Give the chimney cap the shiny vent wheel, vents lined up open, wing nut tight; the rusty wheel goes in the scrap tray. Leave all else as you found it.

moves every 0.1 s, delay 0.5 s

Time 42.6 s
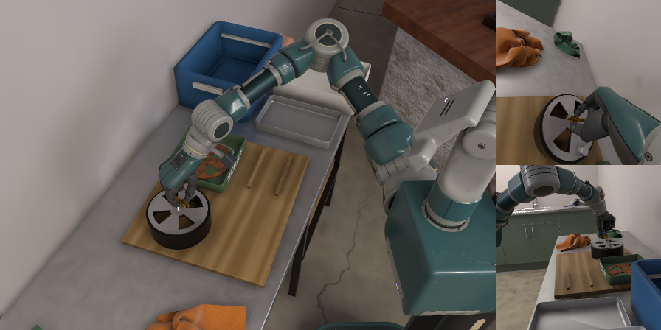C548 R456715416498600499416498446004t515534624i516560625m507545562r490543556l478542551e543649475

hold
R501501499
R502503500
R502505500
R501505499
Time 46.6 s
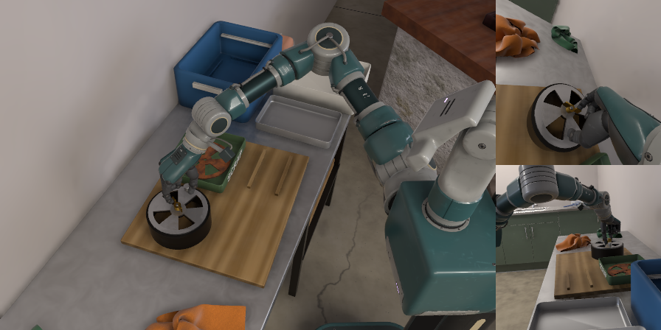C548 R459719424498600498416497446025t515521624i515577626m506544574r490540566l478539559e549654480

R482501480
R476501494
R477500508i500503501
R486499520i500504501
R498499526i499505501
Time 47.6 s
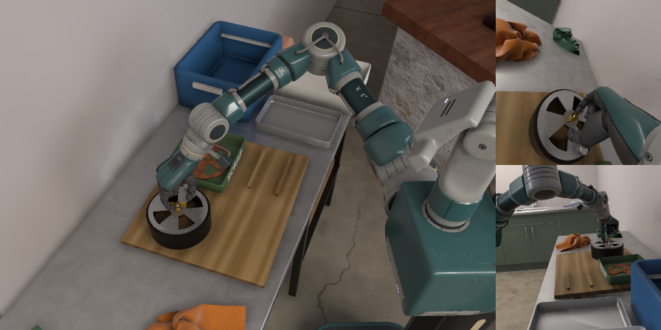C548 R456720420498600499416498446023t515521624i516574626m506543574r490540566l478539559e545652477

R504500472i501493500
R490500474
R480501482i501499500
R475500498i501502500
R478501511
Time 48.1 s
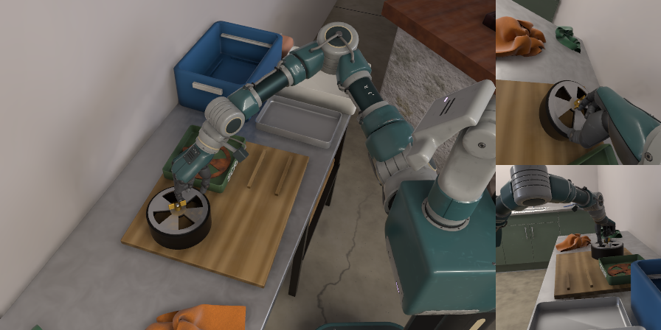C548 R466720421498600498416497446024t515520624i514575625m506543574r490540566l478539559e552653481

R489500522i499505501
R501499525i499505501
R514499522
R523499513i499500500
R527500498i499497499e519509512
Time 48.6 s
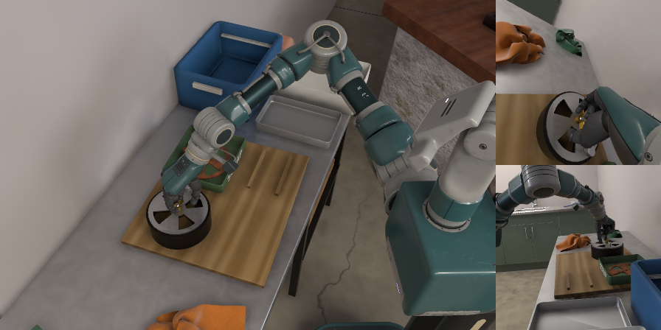C548 R457720416498600499416498446021t515521624i516569625m506543574r490540566l478539559e543650475

R524500486
R513500476i500493499
R501500472i501494499
R487500475i501497500
R478500485i501500500
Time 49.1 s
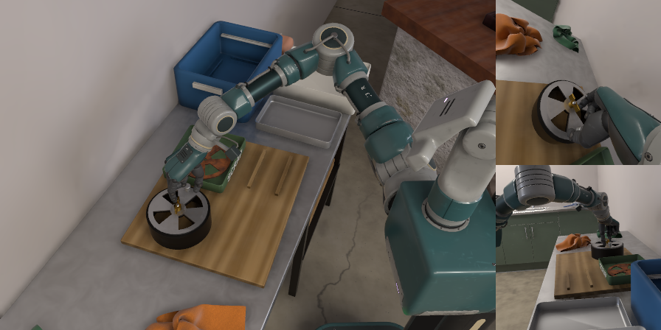C548 R463720424498600498416497446026t515521624i514579626m506544574r490540566l478539559e552655482

R475500500
R480500514i500503501
R491500523i499504501
R503500526i499505501
R516500520
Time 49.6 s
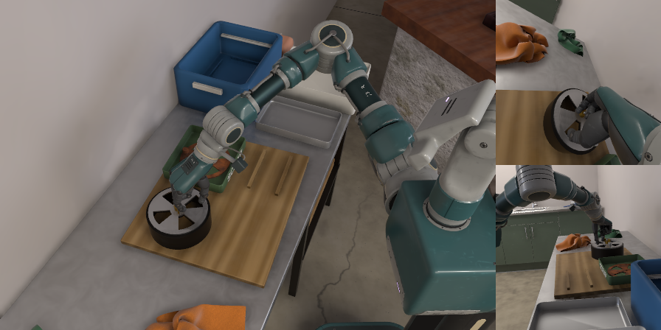C548 R462720415498600499416498446021t515520624i515569625m506543574r490540566l478539559e545650477

R525499510
R527499495
R522499483i500494499
R510500475i501493499
R499500472i501494500
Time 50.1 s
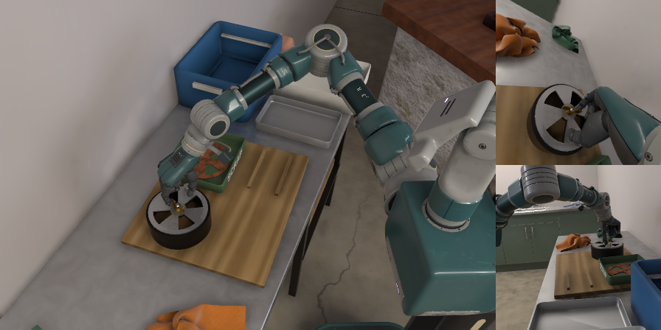C548 R458720424498600498416497446025t515521624i515577626m506543574r490540566l478539559e548654480

R485500477i501498500
R477500487t500502500i500499500
R477501504t500503500i500499500
R483501514t501507499i501496500m500500498r500500498l501500499
R490501508500504500500t501511498i501491499m500500497r500500497l501500497
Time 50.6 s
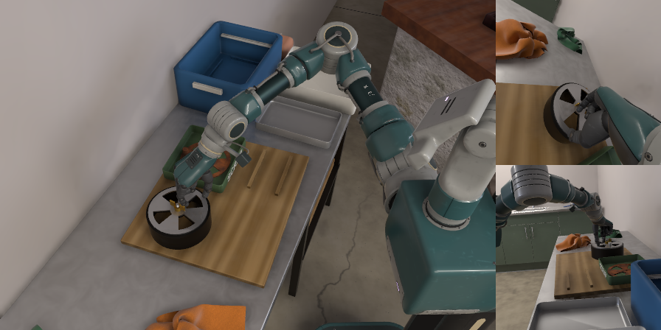C548 R466720418498600499416497446022t515520624i515571625m506543574r490540566l478539559e550652480

R495502496500507500500t501512497i501489497m500500497r500500497e493497494
R498503491501510500500t500508498m500500497r500500497l501500497e494492493
R501502494500513500500t500506499i500492498m500500497r500500497
R502501497500516501500t501506499m500500497r500500497l500501498
R502502497500517500500t503507498m500500497r500500497l500500498
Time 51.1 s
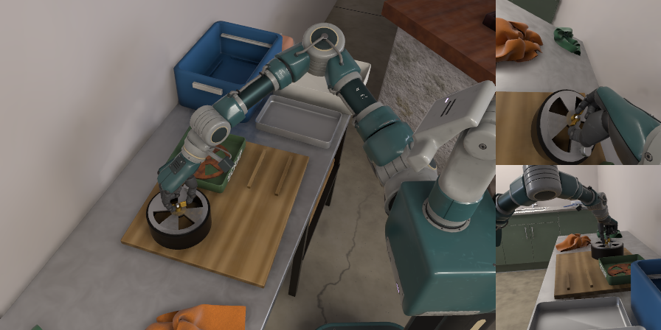C548 R456721417498600498415498447012t516528624i516566625m506543572r490540564l479539558e543651476

R502502497501519500500t503509498i501493499m500500497l500500498
R502502498501521500500t504509498m500500497r500501497l500501498
R502502498501521500500m500500497
R502502497500521500500t506510498i501492498m500501498l500501499
R502502497500521500500t506511498m500501498r500501499l500501499
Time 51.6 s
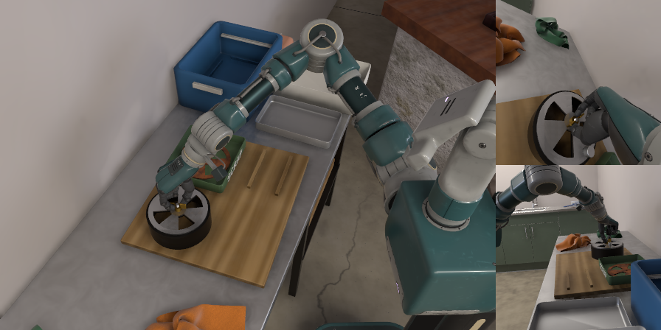C548 R455721416497600499405497468005t513532623i516560624m506543568r490540560l479540554e541646472

R502502497500522500500
R502503497500522499500t509511497i501491497m500501499r499501499
R502503497500521499500t506510498i501490497r499501499
R502502497500516499500
R502502497501511500500
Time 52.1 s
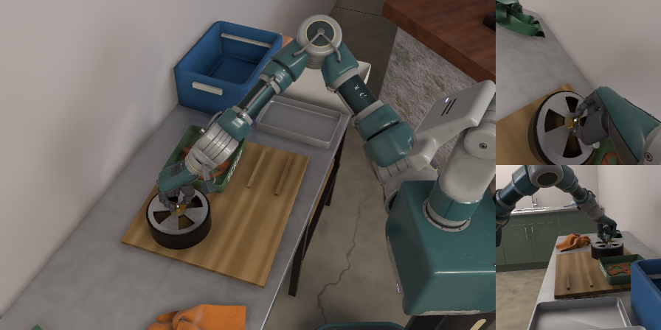C548 R455721416497600500400497502005t511532623i516559624m506544563r490541557l478541552e538641467

R502502498501508500500
R502502498500508500500
R502502498500508499500
R502502498500508499500
R502502498500508499500e494504497
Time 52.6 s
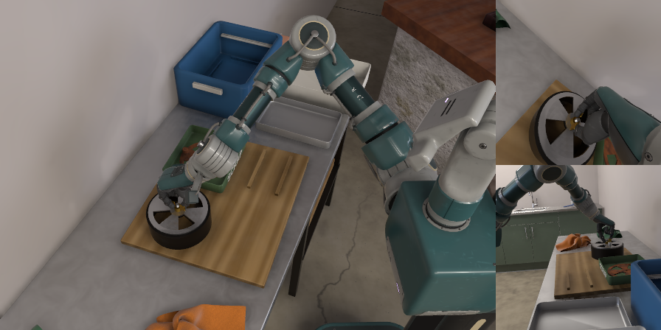C548 R455721415497600501405497531005t506533623i516559625m506545562r490542556l478542551e533638461

R502502498500508499500t510511498i501489497r500501500e493508499
R502503498500508499500e493509500
R502503498501508499500
R503503498500508499500e494505497
R503503498500509499500
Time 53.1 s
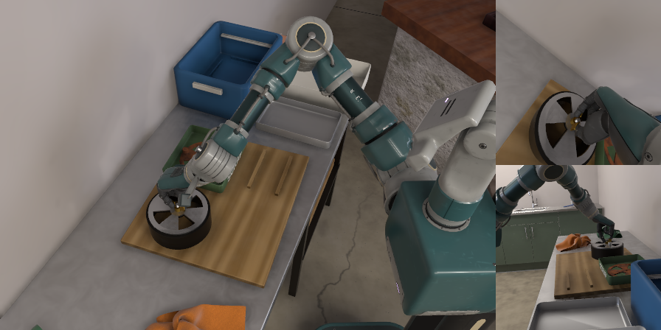C548 R455721415497600501409497542005t505533623i516559625m506545562r490542556l478542551e531637459

R503502498500513499500
R503503498501517499500
R501499499500498500500
Rt513510499i500489496
hold
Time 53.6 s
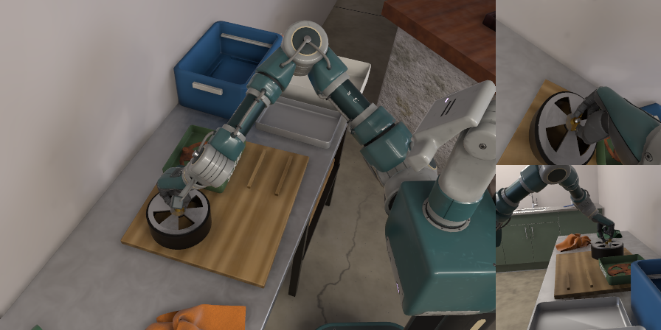C548 R455721415497600501415497553003t505534622i517558625m506545562r490543556l478542551e529639458

hold
hold
R503500498501493499500t509509498i501491497
R505499498501486499500t503503500i500497499
R505499499501481499500t500499500i500501500
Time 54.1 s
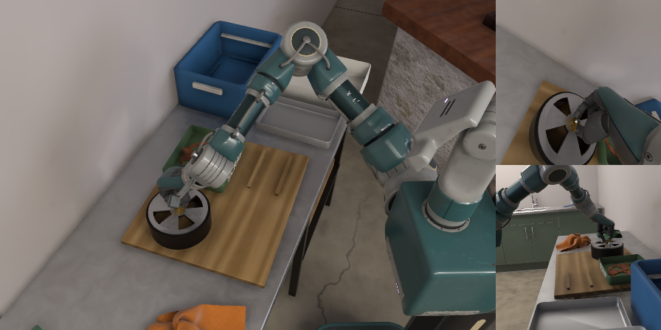C548 R454721415497600500416497554002t504534622i517558625m506545562r490543556l478542551e529639458

R504499499500480500500t499498500
R503497500500479500500t499497500i500500499
R503493500500479500500t499497500i500500499
R502484499500481500500t501494500i500503499m500500501r500500501l500500501
R502475498500484500500t504496501m500498503r500498502l500499502
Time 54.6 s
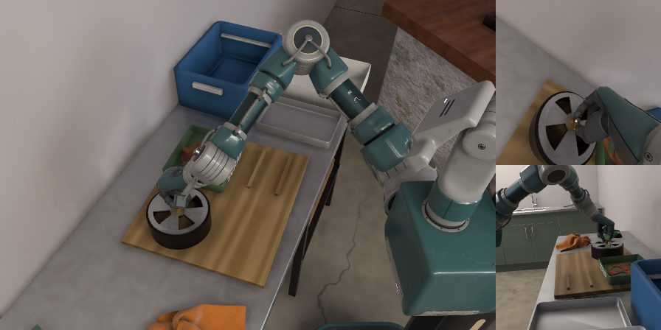C548 R455721415498600501409498540003t505535622i516560625m506545562r490543556l478542551e531640461

R506468496500484500500t507492502i499508501m500500504r500498504l501498503
R513467493500483500500t507488501i499512501m500498507l500499502
R526471488500483500500t506484501i499516501m500499507r500499506l501498503
R538477483499483500500t504483500i500517500m500500506l501498503e525507518
R546482480499484500500t502482500i500518500m500501504r500500504l501498503e526509519
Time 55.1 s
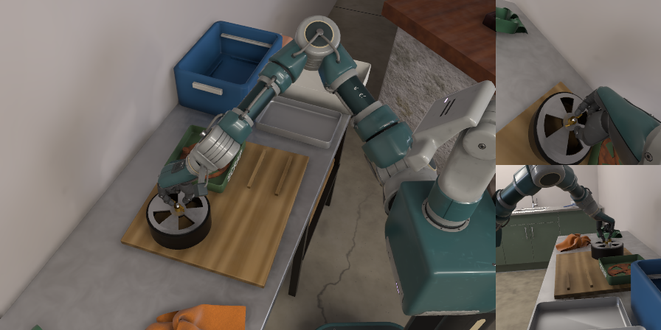C548 R456715415498600501400498508011t505529623i516564624m506545564r490542557l478541552e539641468

R548485479500484500500t501485500i500515500r500500502l500500502e524509517
R546486479500485500500t501490500e521507513
R542488480500486499500r500500501l500501501e518508511
R533490485500489499500l500501501
R523493489500492499500
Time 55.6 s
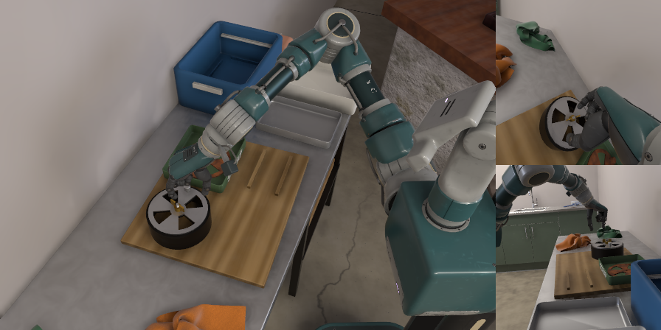C548 R470702410497600499402497480045t514506624i515588626m506544573r490540564l479538557e551642475

R512496494
Rl501500501
hold
hold
hold
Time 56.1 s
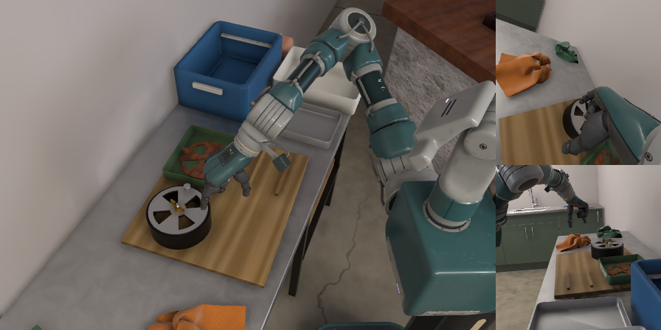C548 R488697402497600499409497459059t515496624i515597626m506544574r490540566l478539559e559644480

hold
hold
hold
hold
hold
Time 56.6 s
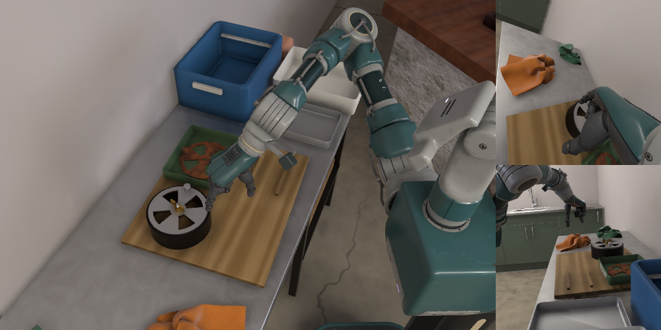C548 R489697401498600499409498458059t515496624i515597626m506544574r490540566l479539560e559644480

hold
hold
hold
hold
hold
